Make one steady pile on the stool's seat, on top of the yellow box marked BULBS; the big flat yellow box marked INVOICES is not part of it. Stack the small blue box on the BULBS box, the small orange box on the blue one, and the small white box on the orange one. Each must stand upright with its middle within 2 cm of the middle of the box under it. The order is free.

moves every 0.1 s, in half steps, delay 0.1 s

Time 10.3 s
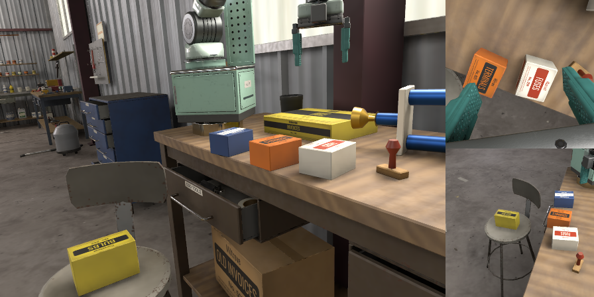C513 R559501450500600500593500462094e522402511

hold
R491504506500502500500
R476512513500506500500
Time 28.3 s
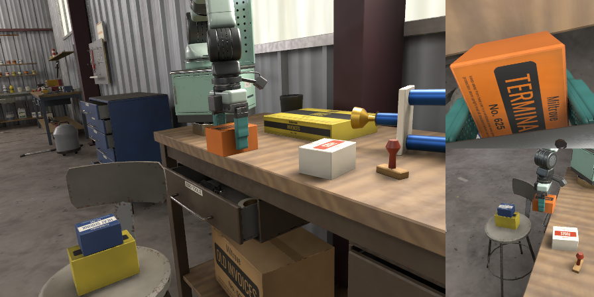C513 R498546447500600500552500414082e496418490

R396528503
R396528503502498501500
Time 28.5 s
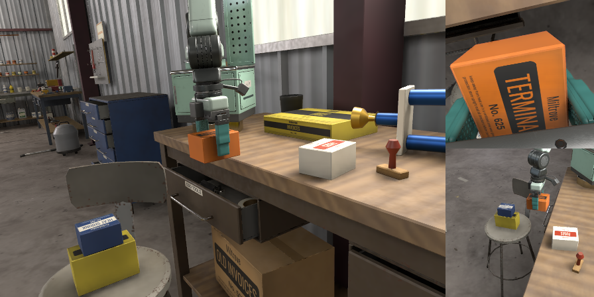C513 R487549447500600500552500414082e488420489

R396530503
R396534503
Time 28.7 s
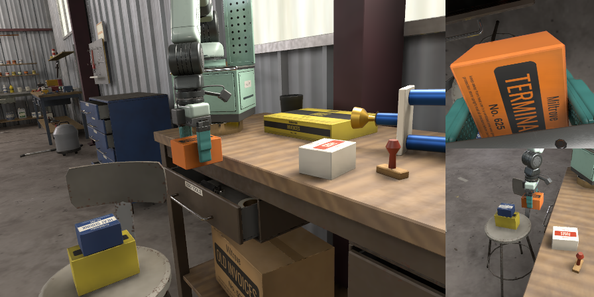C513 R476552448500600501552501415082e481423488

R398534503
R400534504
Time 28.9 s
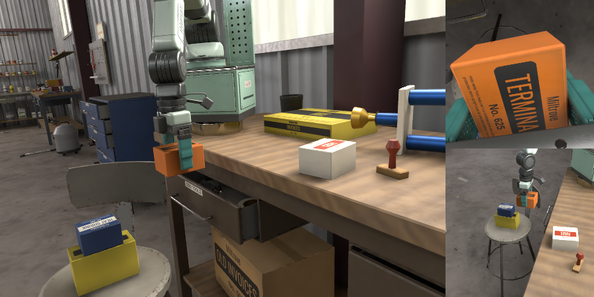C513 R465556448500600501553500415082e473426487

R398536503
R398536503e421542506
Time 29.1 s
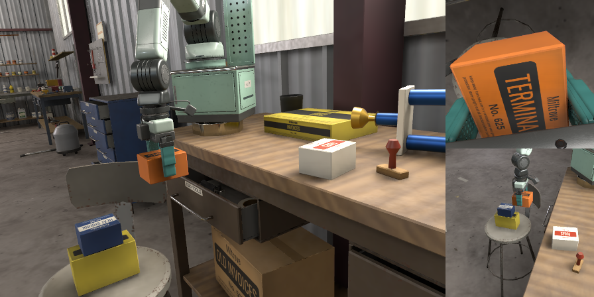C513 R454560448500600501552500415082e465430487

R401536502
R398540503
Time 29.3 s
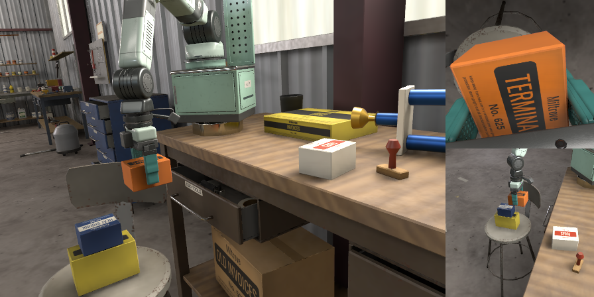C513 R444564449500600501552501415082e456435488

R403542503
R400546504
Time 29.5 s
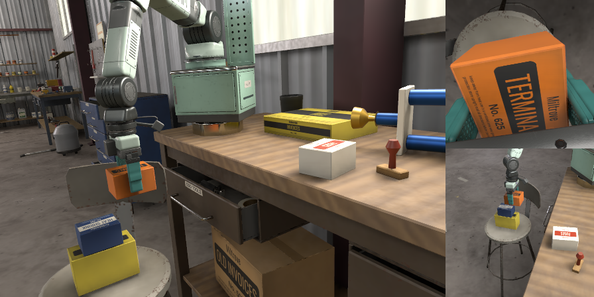C513 R433569449500600501552501415082e449441489

R406548503497498501500
R420548503
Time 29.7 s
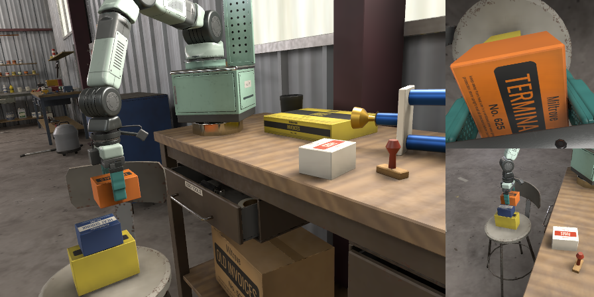C513 R423574449500600500553500415082e443448491

R436546502
R457538499
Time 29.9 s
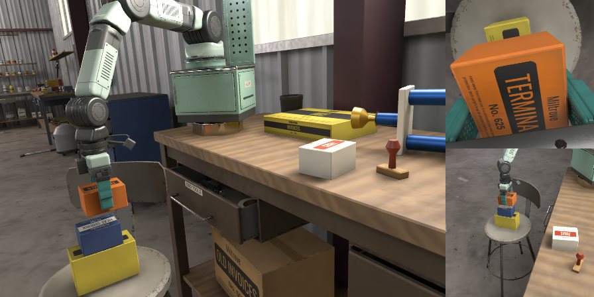C513 R416579449500600500553500415082e438454492

R471532500
R486522500
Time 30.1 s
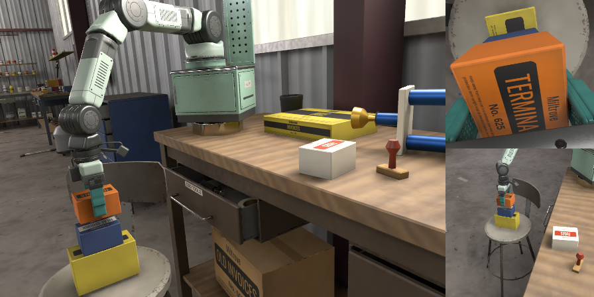C513 R413583450500600500553500415082e436459493

R494514501
hold
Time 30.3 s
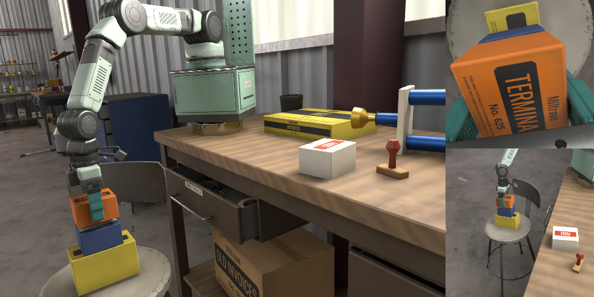C513 R412584450500600500553500415082e436461493

hold
hold
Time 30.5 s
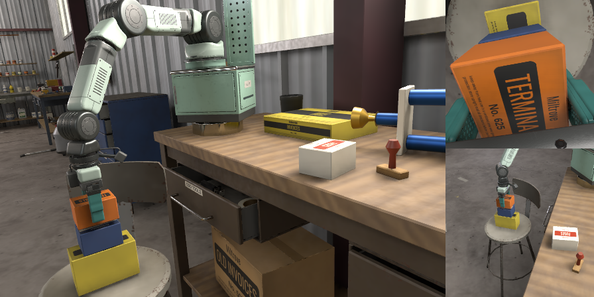C513 R412585450500600500553500415082e436461493

hold
R500500500
R500504500
R500506500
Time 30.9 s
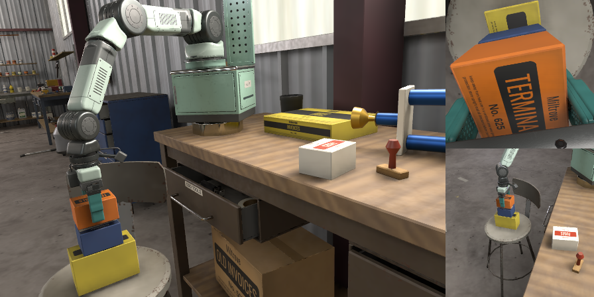C513 R412585450500600500553500415082e436461493

R500508500
R500508500
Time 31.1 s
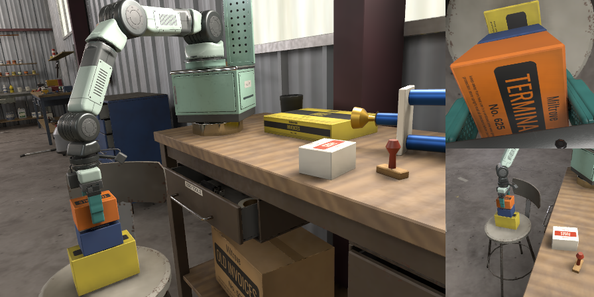C513 R412586450500600500553500415082e436462493

R500508500
R501506498
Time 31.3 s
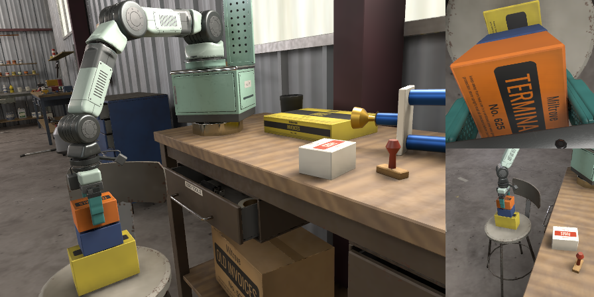C513 R412587450500600500553500415082e436463493

R501506498
R500506500
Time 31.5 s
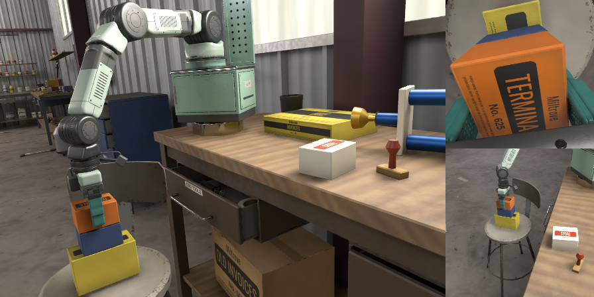C513 R412588449500600500553500415082e436464493

R500506500
R500498500
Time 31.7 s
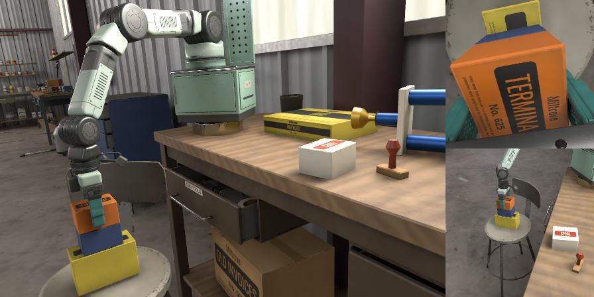C513 R412588449500600500553500415083e436464493

hold
hold
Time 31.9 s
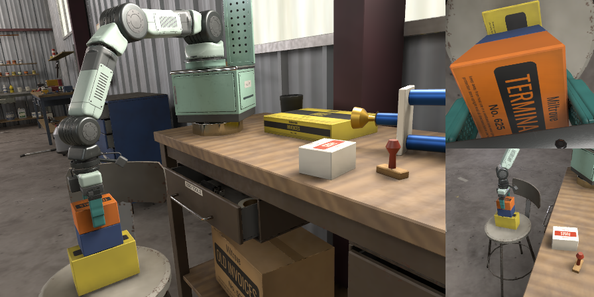C513 R412587449500600500553500415082e436464493

hold
hold
hold
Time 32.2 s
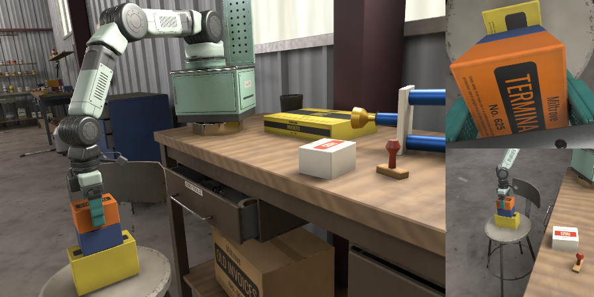C513 R412588449500600500553500415082e436464493

R500500500500500500512
hold
hold
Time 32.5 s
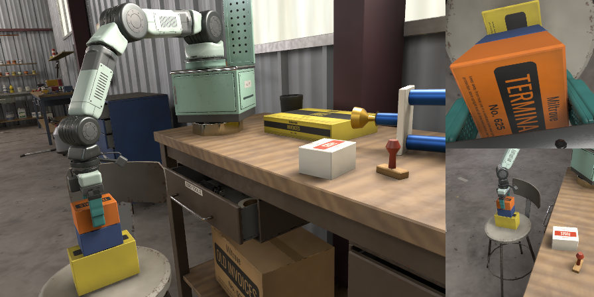C513 R412588449500600500553500415092e436464493

hold
hold
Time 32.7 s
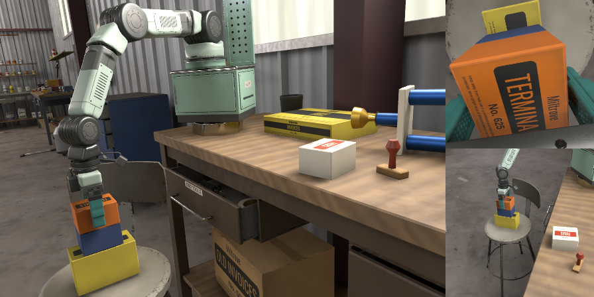C513 R412588449500600500553500415094e436464493

hold
R500482500
R500462500
R504436498
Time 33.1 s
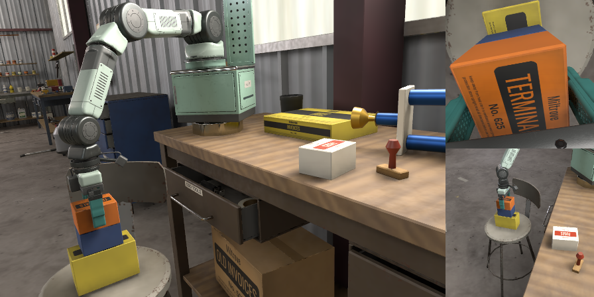C513 R412585449500600499553500415094e436460493

R516428499
R546430493
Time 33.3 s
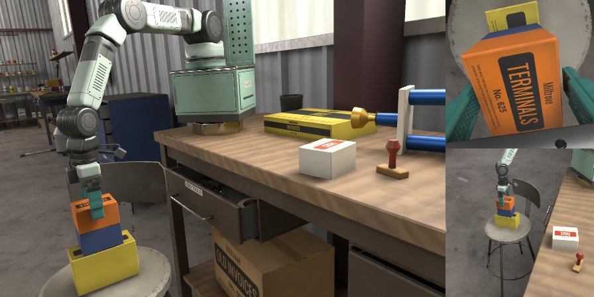C513 R413578449500600499553500415094e437452493

R578442489503498499500
R596450484503496499500
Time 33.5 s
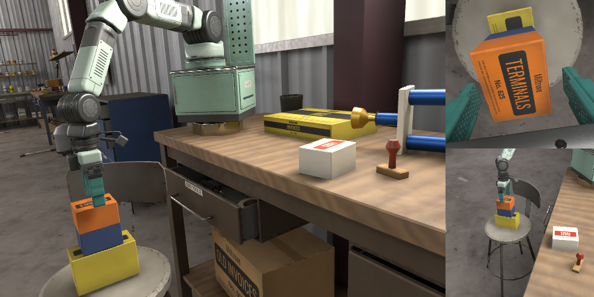C513 R419571449500600499553500415094e442445491

R600456482500496500500
R599460483
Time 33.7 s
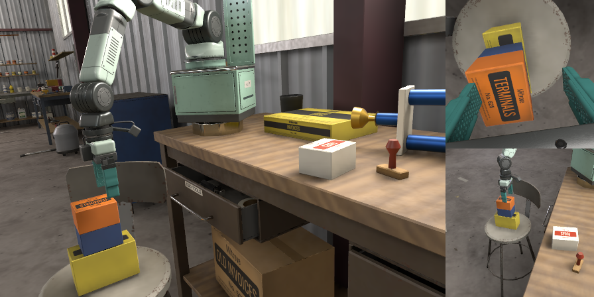C513 R429566447500600500555500416094e449439489

R602462483500498500500
R602464483500496500500
